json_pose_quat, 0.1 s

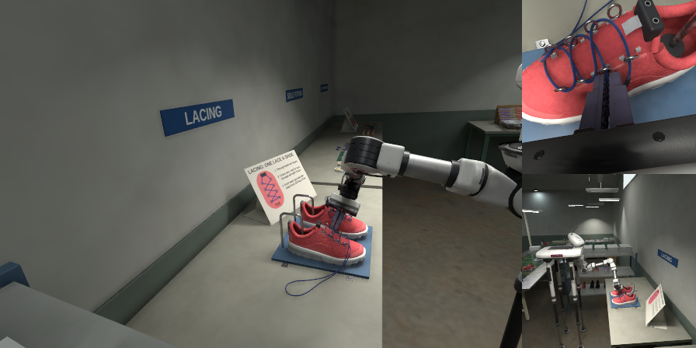R 695 -159 110, 28 67 -68, 96 -15 25, 4. Base. Camera 564 745 639, 40 -86 -32, -92 -39 -9
{"arm": {"position": [0.695, -0.159, 0.110], "rotation": [0.160, -0.666, -0.631, -0.365], "gripper": 0.004}, "base": [0.000, 0.000, 0.000]}

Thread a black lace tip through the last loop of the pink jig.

{"arm": {"position": [0.694, -0.166, 0.129], "rotation": [0.146, -0.621, -0.707, -0.306], "gripper": 0.000}}
